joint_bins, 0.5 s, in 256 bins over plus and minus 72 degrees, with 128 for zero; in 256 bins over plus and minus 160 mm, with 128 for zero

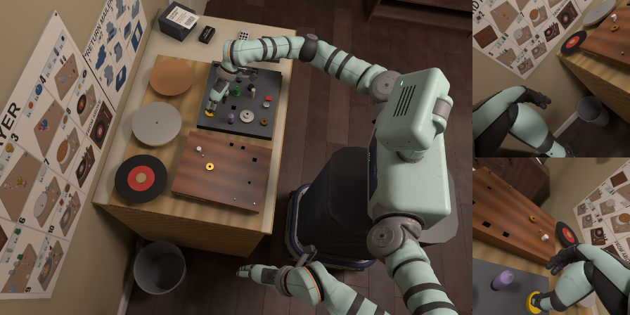R joints 78 53 -37 81 114 -89 5, 634 -167 123, 0 0 -100, 52 86 0, 42, tips 13 12 105, 20 66 106, 5 66 105. L joints 52 133 -34 133 112 -49 54, 430 358 192, 0 0 -100, -100 0 0, 81, tips 13 10 103, 18 -89 104, 3 -90 105. Torso joints 149. Base. Camera 521 422 1095, 2 -39 -92, -99 -16 4

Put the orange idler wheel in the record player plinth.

115 150 135 130 124 136 137 132 128 128 128 128 128 128 128 128 128 128 128 128 128 128 128 128 255 128 128 128 128 128 128 128 128 128 128 128 128 128
